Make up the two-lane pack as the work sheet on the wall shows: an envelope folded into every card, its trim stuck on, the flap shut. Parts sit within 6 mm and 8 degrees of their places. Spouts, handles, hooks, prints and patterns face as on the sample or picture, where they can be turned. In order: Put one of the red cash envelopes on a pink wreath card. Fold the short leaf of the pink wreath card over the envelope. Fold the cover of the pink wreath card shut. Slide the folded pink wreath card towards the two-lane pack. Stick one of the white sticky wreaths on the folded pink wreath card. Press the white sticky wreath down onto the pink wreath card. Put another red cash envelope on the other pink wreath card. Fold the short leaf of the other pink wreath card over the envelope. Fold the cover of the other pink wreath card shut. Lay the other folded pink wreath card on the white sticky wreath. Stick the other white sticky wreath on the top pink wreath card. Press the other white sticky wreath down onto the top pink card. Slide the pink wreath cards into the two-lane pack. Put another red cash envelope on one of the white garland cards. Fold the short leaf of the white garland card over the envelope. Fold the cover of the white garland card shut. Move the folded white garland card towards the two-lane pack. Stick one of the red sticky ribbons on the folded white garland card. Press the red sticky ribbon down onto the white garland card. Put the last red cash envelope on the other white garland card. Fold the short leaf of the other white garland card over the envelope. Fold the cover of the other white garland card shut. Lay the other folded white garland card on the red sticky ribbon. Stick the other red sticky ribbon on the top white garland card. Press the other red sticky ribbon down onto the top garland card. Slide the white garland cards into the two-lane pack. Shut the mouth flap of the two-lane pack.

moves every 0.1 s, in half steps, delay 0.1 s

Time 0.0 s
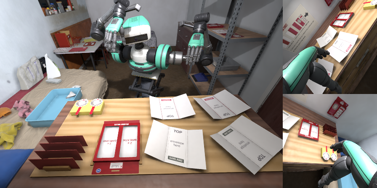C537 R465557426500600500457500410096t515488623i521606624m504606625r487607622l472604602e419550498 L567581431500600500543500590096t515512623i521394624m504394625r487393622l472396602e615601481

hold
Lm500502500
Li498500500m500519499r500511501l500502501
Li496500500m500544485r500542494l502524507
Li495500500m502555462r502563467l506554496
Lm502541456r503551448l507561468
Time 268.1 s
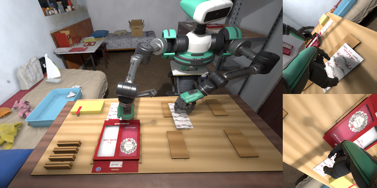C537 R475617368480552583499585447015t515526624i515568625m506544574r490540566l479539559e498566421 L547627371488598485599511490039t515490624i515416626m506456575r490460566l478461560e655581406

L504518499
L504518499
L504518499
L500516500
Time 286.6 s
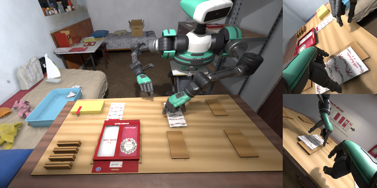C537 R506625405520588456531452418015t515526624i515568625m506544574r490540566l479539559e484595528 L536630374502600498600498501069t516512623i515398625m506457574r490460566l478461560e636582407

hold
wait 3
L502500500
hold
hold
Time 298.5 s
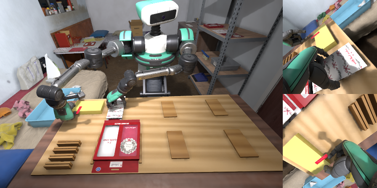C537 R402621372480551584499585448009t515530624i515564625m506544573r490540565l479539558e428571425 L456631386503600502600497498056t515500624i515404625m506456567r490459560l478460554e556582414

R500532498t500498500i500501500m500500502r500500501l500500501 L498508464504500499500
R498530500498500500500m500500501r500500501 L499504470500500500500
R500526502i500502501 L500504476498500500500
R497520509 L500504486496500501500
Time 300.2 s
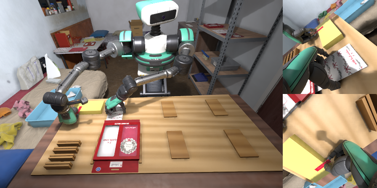C537 R402629375479551583499585447002t515534625i516557626m506544574r490540566l478539559e423574428 L455633379502600501600498497060t515503624i515401625m506456567r490459560l478460554e551584416

R500494500t500506499i501494499 L502488500t500508500i500494499m500501503r500500502l500500502
R500492500t500505500 L508476497t500509499i501494499m500501505l500500503
R500490500t500505500 L528468487498500498500m500500505r500500503
R500492500t500503499i500497499 L553464475495500497500i500499500m500500504
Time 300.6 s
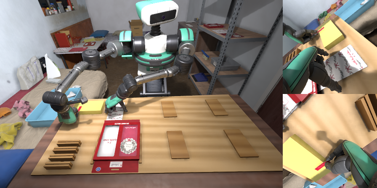C537 R402628375479551583499585447000t515539625i517553626m506544574r490540566l478539559e423573428 L457629378503600501600497497071t515512623i516395624m506457572r490459563l478460557e553582415

Rt501506497i501492497m500500498r500500498l501500499 L585466460491500497500r500500502l500500502e575478478
R502498502t501510496i502488496m500500497r500500497l501500497 L607470450489500498500r500500502e592480479
R502498502t501511496m500500497 L617474447489500496500e595484485
Rm500500497r500500497 L610476452491502495500r500501501l501501501e582490493
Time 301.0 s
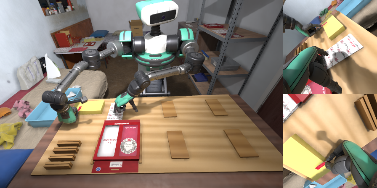C537 R402627375479551583499585447000t515539624i518551625m506544572r490540564l479539557e422573428 L476623369505600494600495498072t515513623i515394624m506457574r490459565l478460558e570578411

Ri501490496m500500497r500500497l501500498 L585484464493502497500r500501501e558494497
Rm500500497l501501498 L557488475e538494500
Rt501511496m500500497r500500497l500500498 L526494488e516496501
Rm500500497l500500498 L510498496500500498500e504500499
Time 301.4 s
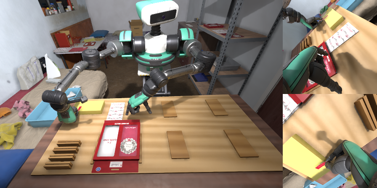C537 R402627375479551583499585447000t515539624i517550625m506544568r490540561l479540555e422573428 L489621363506599491600494497072t515513623i515394624m506457574r490460566l479461559e579577411

Rm500500497r500501497l500500498
hold
Rm500500497r500501498l500501498
hold
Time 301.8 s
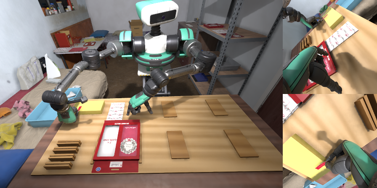C537 R402627375479551583499585447000t515540624i517551625m506544565r490541558l479540553e422573428 L489621363506599491600493497072t515513623i515394624m506457574r490460566l479461559e579578411

hold
Rm500501499r500501499l500501499
hold
hold
R500488502r499501499
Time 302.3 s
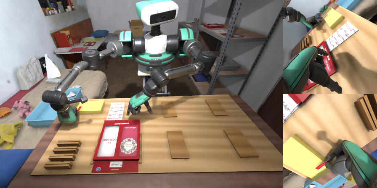C537 R402627375479551583499585447000t515540624i517551625m506545563r490542556l478542551e422573428 L489621363507599491600493497072t515513623i515394624m506457574r490460566l479461559e579577411

R500478500500502500500
R504464499498506500500
R512456498496514501500
R522458497492532501500
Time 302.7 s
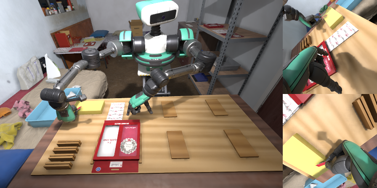C537 R403622374481552583498585447000t515540624i517551625m506545563r490542556l478542551e422571429 L489621363506599491600493497072t515513623i515394624m506457574r490460566l479461559e579577411

R536470494488548502500
R551484492486562504500e481486517
R565490490485570506500e474486525
R577494488485574508500
